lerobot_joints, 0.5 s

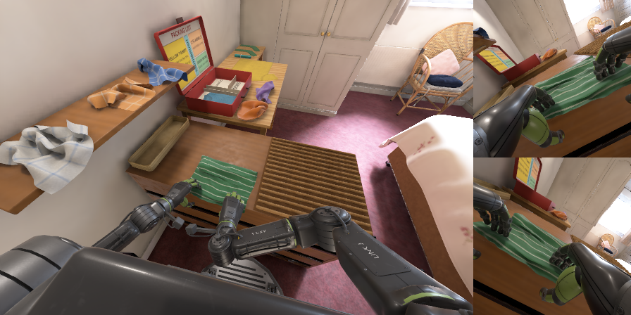R joints 47 0 -112 99 -14 -101 119, 344 108 692, 40 15 -90, 92 -9 39, 56, tips 15 12 124, 21 82 125, 4 83 125, -13 81 121, -27 82 110. L joints -31 42 -6 120 12 -21 34, 362 254 692, 35 -23 -91, -92 10 -39, 55, tips 15 -12 124, 21 -81 126, 4 -83 125, -12 -80 121, -28 -81 110. Torso joints 350. Base. Head 12 50. Camera 94 18 1314, 63 13 -77, 21 -98 0
{"right_j1.pos": 47.1, "right_j2.pos": -0.4, "right_j3.pos": -112.1, "right_j4.pos": 99.1, "right_j5.pos": -14.1, "right_j6.pos": -100.8, "right_j7.pos": 118.7, "right_grip.pos": 58, "right_thumb_x.pos": 15.1, "right_thumb_y.pos": 12.1, "right_thumb_z.pos": 124.2, "right_index_x.pos": 21.1, "right_index_y.pos": 81.8, "right_index_z.pos": 125.4, "right_middle_x.pos": 4.1, "right_middle_y.pos": 83.4, "right_middle_z.pos": 125.2, "right_ring_x.pos": -12.8, "right_ring_y.pos": 80.8, "right_ring_z.pos": 121.4, "right_little_x.pos": -26.8, "right_little_y.pos": 82.0, "right_little_z.pos": 109.6, "left_j1.pos": -30.8, "left_j2.pos": 42.1, "left_j3.pos": -6.0, "left_j4.pos": 120.1, "left_j5.pos": 12.3, "left_j6.pos": -20.9, "left_j7.pos": 33.7, "left_grip.pos": 57, "left_thumb_x.pos": 15.1, "left_thumb_y.pos": -12.3, "left_thumb_z.pos": 124.4, "left_index_x.pos": 20.8, "left_index_y.pos": -81.4, "left_index_z.pos": 125.6, "left_middle_x.pos": 3.8, "left_middle_y.pos": -83.4, "left_middle_z.pos": 125.4, "left_ring_x.pos": -12.4, "left_ring_y.pos": -80.1, "left_ring_z.pos": 121.3, "left_little_x.pos": -27.6, "left_little_y.pos": -81.5, "left_little_z.pos": 109.5, "t1.pos": 350.0, "forward.pos": 0.0, "left.pos": 0.0, "turn_left.pos": 0.0, "pan.pos": 11.9, "tilt.pos": 50.0}

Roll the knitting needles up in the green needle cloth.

{"right_j1.pos": 38.8, "right_j2.pos": -0.9, "right_j3.pos": -112.9, "right_j4.pos": 90.7, "right_j5.pos": -33.2, "right_j6.pos": -101.1, "right_j7.pos": 116.3, "right_grip.pos": 52, "right_thumb_x.pos": 15.3, "right_thumb_y.pos": 15.8, "right_thumb_z.pos": 124.2, "right_index_x.pos": 21.0, "right_index_y.pos": 79.0, "right_index_z.pos": 125.1, "right_middle_x.pos": 4.1, "right_middle_y.pos": 80.5, "right_middle_z.pos": 125.2, "right_ring_x.pos": -12.7, "right_ring_y.pos": 81.2, "right_ring_z.pos": 121.4, "right_little_x.pos": -27.7, "right_little_y.pos": 80.2, "right_little_z.pos": 109.6, "left_j1.pos": -33.4, "left_j2.pos": 32.8, "left_j3.pos": -3.8, "left_j4.pos": 112.4, "left_j5.pos": 5.5, "left_j6.pos": -1.2, "left_j7.pos": 29.5, "left_grip.pos": 53, "left_thumb_x.pos": 15.1, "left_thumb_y.pos": -15.6, "left_thumb_z.pos": 124.2, "left_index_x.pos": 20.8, "left_index_y.pos": -79.5, "left_index_z.pos": 125.8, "left_middle_x.pos": 3.7, "left_middle_y.pos": -80.8, "left_middle_z.pos": 125.5, "left_ring_x.pos": -12.6, "left_ring_y.pos": -78.7, "left_ring_z.pos": 121.3, "left_little_x.pos": -27.7, "left_little_y.pos": -80.2, "left_little_z.pos": 109.5, "t1.pos": 349.2, "forward.pos": 0.0, "left.pos": 0.0, "turn_left.pos": 0.0, "pan.pos": 11.8, "tilt.pos": 50.0}
